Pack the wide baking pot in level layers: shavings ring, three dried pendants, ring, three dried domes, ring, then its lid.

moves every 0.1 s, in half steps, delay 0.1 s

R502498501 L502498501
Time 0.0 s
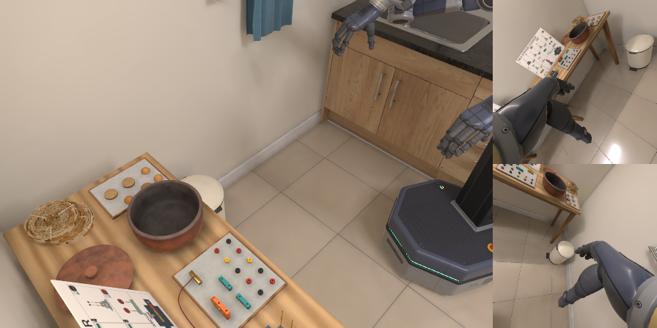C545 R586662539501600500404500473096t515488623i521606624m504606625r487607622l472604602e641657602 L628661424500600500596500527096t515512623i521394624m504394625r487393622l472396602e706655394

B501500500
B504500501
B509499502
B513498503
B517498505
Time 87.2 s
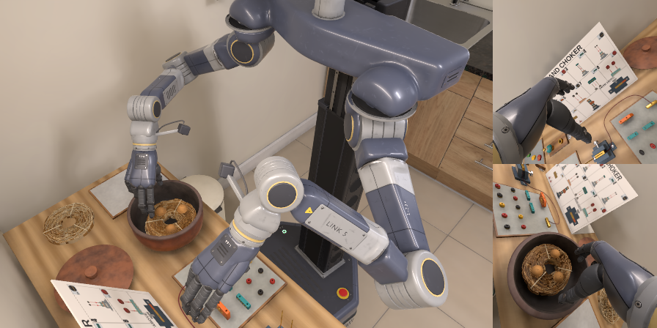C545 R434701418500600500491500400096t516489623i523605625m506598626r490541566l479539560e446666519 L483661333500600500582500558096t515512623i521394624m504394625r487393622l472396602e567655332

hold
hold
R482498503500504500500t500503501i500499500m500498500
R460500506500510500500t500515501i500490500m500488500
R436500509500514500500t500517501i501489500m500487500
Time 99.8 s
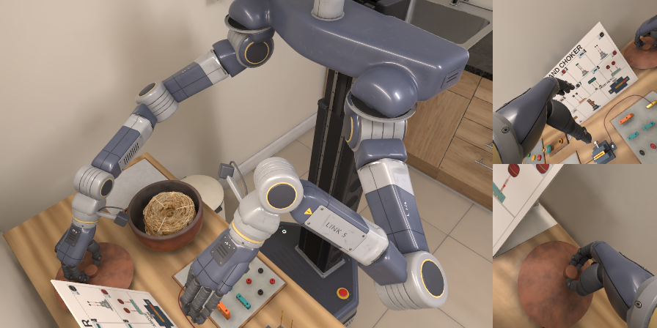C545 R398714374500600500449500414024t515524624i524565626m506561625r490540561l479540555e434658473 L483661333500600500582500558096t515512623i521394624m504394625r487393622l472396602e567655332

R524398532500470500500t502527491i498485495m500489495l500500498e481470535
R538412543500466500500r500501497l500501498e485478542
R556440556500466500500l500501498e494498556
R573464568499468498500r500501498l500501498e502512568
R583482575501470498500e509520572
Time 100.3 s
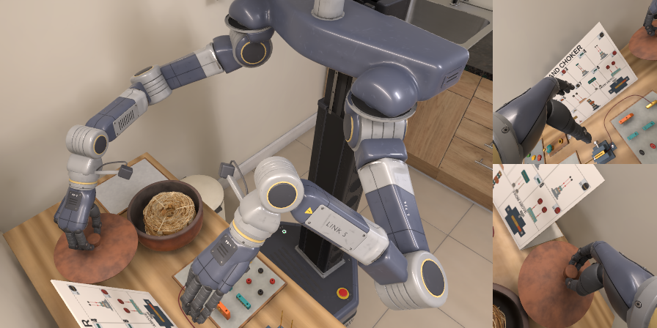C545 R408693385499600500476499403023t515525624i524565626m506561625r490541558l479541552e432656488 L483661333500600500582500558096t515512623i521394624m504394625r487393622l472396602e567655332

R586490577501470498500r499501499l500501499e515522571
R585496575501472498500e520524567
R581498570499474498500e525522562
R564498554499480498500r500501499e520516546
R544496537502486499500e512510528
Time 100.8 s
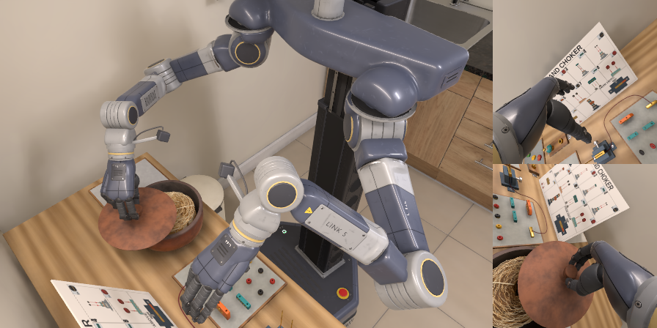C545 R430692404499600499501499400023t515525624i524565626m506561625r490542557l478542551e438662506 L483660333500600500582500558096t515512623i521394624m504394625r487393622l472396602e567655332

R522496518e505504511
R509496508e501500504
Re498498501
R502494501499498498500
hold
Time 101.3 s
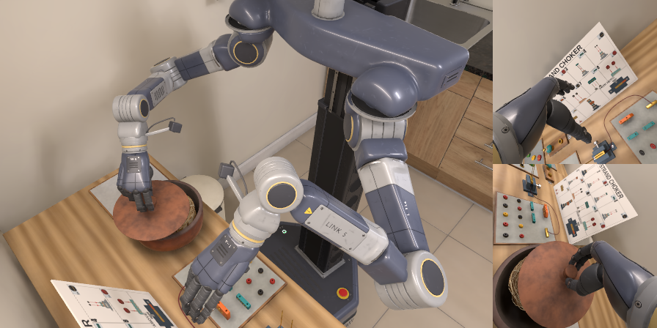C545 R434693408500600500506500400023t515525624i524565626m506561625r490542556l478542551e439663508 L483661333500600500582500558096t515512623i521394624m504394625r487393622l472396602e567655332

R502494501
R505496503
R514496512
R524496524
R533504532
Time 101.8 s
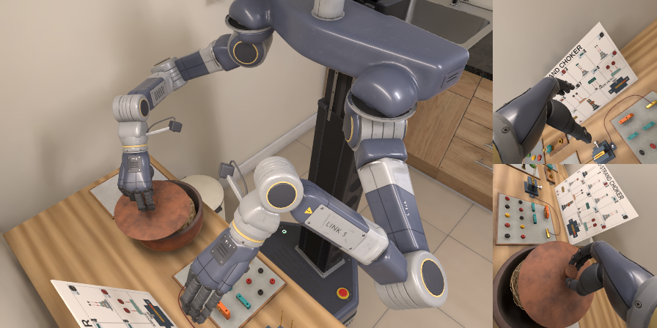C545 R435693409500600500506500400023t515525624i524565626m506561625r490542556l478542551e440664510 L483661333500600500582500558096t515512623i521394624m504394625r487393622l472396602e567655332

R533512534
R521518523e518514520
R509520508e509508510
R502520501e505506503
R501514502e504506501
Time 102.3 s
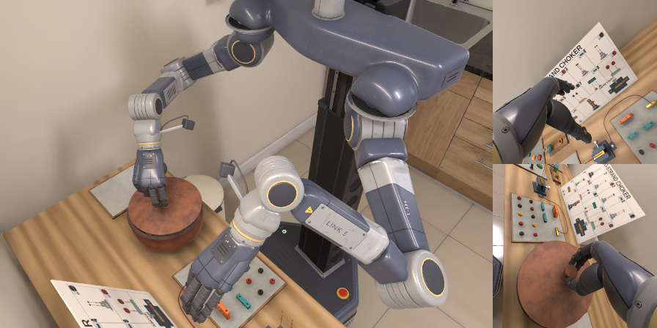C545 R441698415500600500506500400023t515525624i524565626m506561625r490542556l478542551e445668515 L483661333500600500582500558096t515512623i521394624m504394625r487393622l472396602e567655332

R502504501m499490496r500501500e502502499
Re499500498
hold
R502502501
R502506501t502520494i498488496m500492497
Rt500507498i499496499m500497499
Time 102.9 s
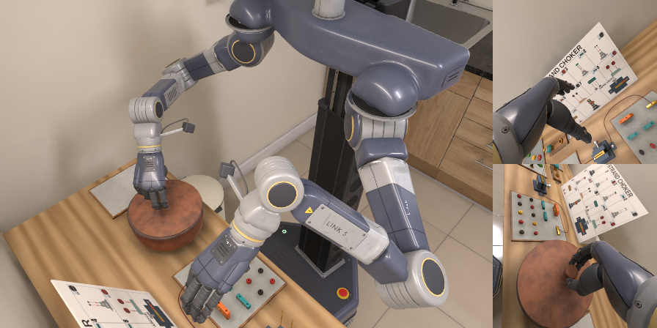C545 R441699415500600499506499400023t515525624i524565625m505561625r490543556l478542551e446669515 L484661333500600500582500558096t515512623i521394624m504394625r487393622l472396602e567655332

Rt500499500i500501500m500501500
Rt500498500i500503500m500502500
R501498504t500498500i500504500m500504500
R501480504t500497500i500504500m500504500
R504462505t500492500i500509500m500514500r500498503l501498502
R508452521t500494500m501512500r500499503l500498505
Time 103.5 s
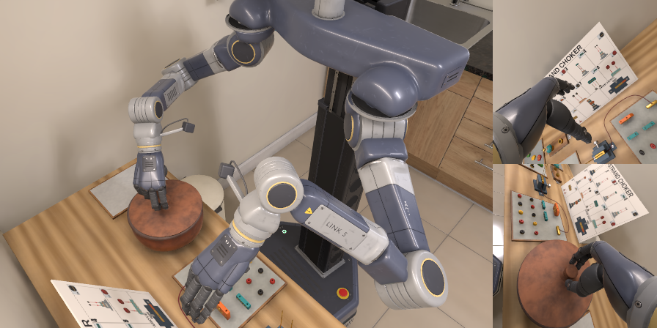C545 R441697415500600500506500400032t515521624i524570625m505566625r490543556l478542551e445667515 L483661333500600500582500558096t515512623i521394624m504394625r487393622l472396602e567655332

R511448545t500497500r500498507l500499504
R518446566r500500504l500499503e512478548
R522444579r500500504l500500502
R523446583r500500502
R522452579r500500502l501500502
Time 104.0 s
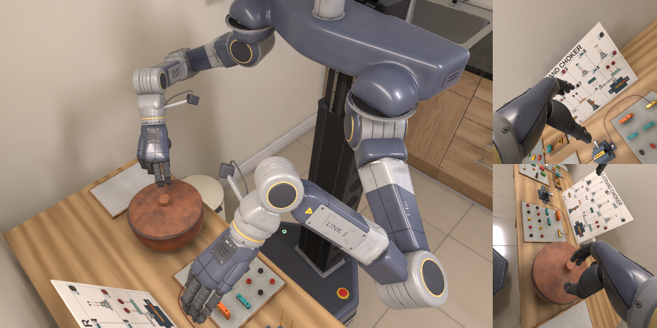C545 R445683430500600499506499400045t515516624i524577625m506577625r490541563l478539557e450663528 L484661333500600500582500558096t515512623i521394624m504394625r487393622l472396602e567655332

R516462562502500499500l501500502
R511474543r500499501
R507488523r500499501l500500502
R502496508r500499501
R501498502
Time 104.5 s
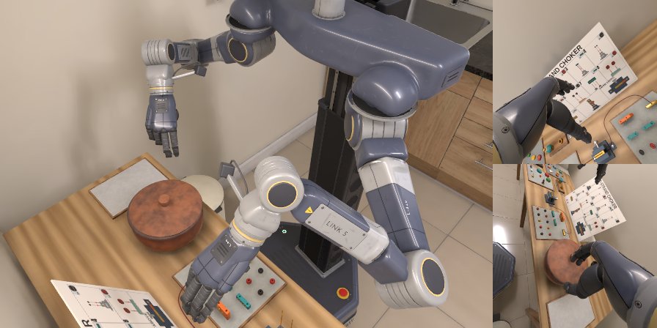C545 R448675442500600500506500400045t515516624i524577625m506577625r490540565l479539559e455661535 L483661333500600500582500558096t515512623i521394624m504394625r487393622l472396602e567655332

hold
hold
hold
hold
hold
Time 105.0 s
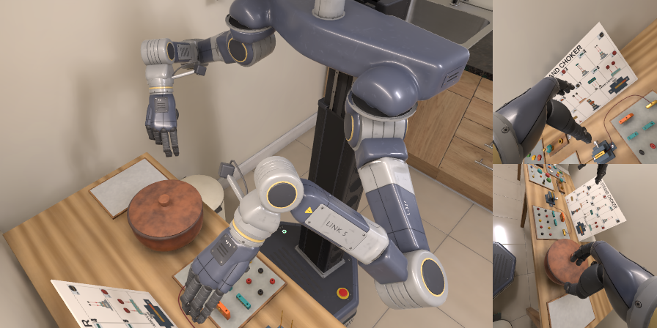C545 R448675442500600500506500400045t515516624i524577625m506577625r490540566l479539560e455661535 L483661333500600500582500558096t515512623i521394624m504394625r487393622l472396602e567655332

hold
hold
hold
hold
hold
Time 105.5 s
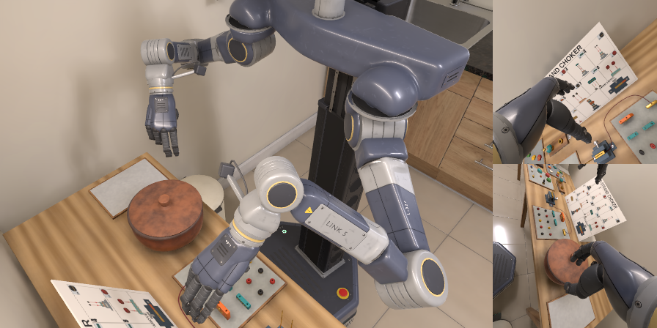C545 R448675442500600500506500400045t515516624i524577625m506577625r490540566l479539560e455661535 L483661333500600500582500558096t515512623i521394624m504394625r487393622l472396602e567655332

done
